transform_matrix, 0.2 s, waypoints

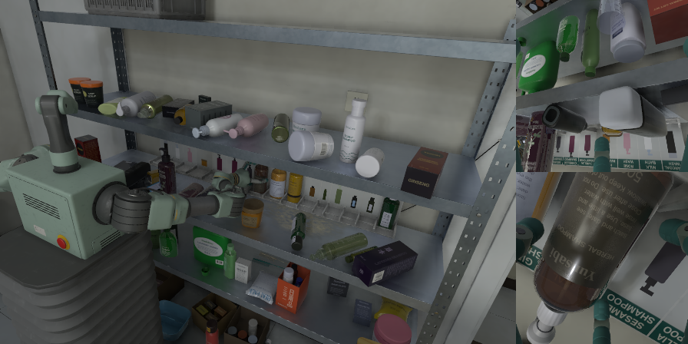R 809 -219 1061, 94 -27 -22, 28 96 0, 109, tips 0 -63 147, 54 31 146, -54 31 146. L 326 395 1026, 46 -25 -85, 2 96 -27, 142, tips 0 82 147, 71 -41 147, -71 -41 147. Base. Camera -458 -816 1766, 81 38 -44, 44 -89 5
right matrix: -0.206 0.278 0.938 0.809 0.061 0.960 -0.272 -0.219 -0.977 0.001 -0.215 1.061; gripper: 0.109; thumb: 0.000 -0.063 0.147; index: 0.054 0.031 0.146; middle: -0.054 0.031 0.146
left matrix: -0.886 0.019 0.464 0.326 -0.108 0.963 -0.245 0.395 -0.452 -0.267 -0.851 1.026; gripper: 0.142; thumb: 0.000 0.082 0.147; index: 0.071 -0.041 0.147; middle: -0.071 -0.041 0.147
base: 0.000 0.000 0.000

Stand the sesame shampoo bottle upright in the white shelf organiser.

right matrix: -0.272 0.254 0.928 0.778 0.097 0.967 -0.236 -0.208 -0.957 0.026 -0.288 1.068; index: 0.053 0.031 0.146; middle: -0.054 0.032 0.146
left matrix: -0.886 0.019 0.464 0.326 -0.107 0.964 -0.245 0.395 -0.452 -0.266 -0.851 1.026
